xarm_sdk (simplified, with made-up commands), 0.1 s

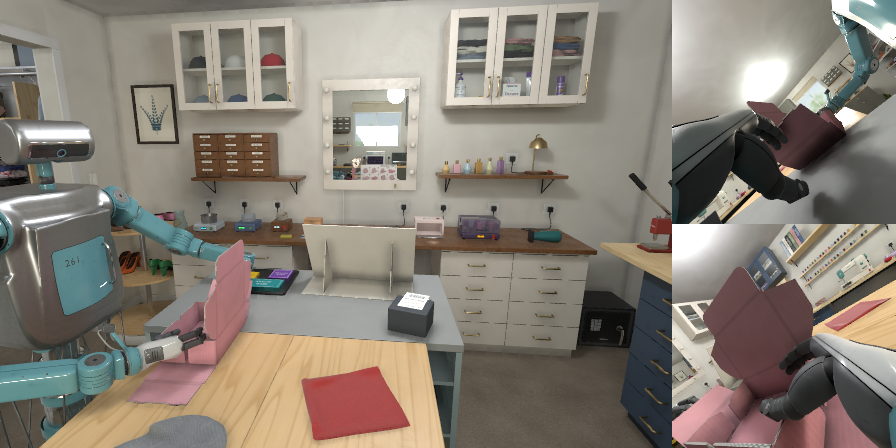R 499 -110 78, 7 99 -14, 99 -5 13, 53, tips 18 14 125, 21 81 126, 5 83 126. L 490 245 51, 18 -77 -62, -14 60 -79, 62, tips 15 -8 124, 21 -86 125, 4 -85 125. Base. Camera 1005 -979 585, -12 97 -22, 99 12 -1
right.set_servo_cartesian([498.6, -110.0, 78.0, 138.6, -79.0, 127.9])
right.set_gripper_position(472)
right.move_thumb(17.9, 13.7, 124.7)
right.move_index(21.0, 81.4, 125.6)
right.move_middle(5.2, 82.7, 125.6)
left.set_servo_cartesian([490.4, 244.8, 51.0, -128.1, 0.1, -166.8])
left.set_gripper_position(551)
left.move_thumb(15.4, -8.1, 124.3)
left.move_index(21.1, -85.8, 125.3)
left.move_middle(3.7, -85.0, 125.0)
base.move(0.0, 0.0, 0.0)

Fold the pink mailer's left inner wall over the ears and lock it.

right.set_servo_cartesian([498.2, -109.9, 73.4, 139.4, -79.4, 127.0])
right.set_gripper_position(477)
right.move_thumb(14.9, 12.4, 124.6)
right.move_index(21.0, 81.1, 125.4)
right.move_middle(4.1, 81.8, 125.6)
left.set_servo_cartesian([493.5, 238.8, 50.0, -128.1, 0.1, -169.8])
left.set_gripper_position(550)
left.move_thumb(15.5, -7.8, 124.3)
left.move_index(21.0, -85.3, 124.5)
left.move_middle(3.7, -84.8, 124.9)
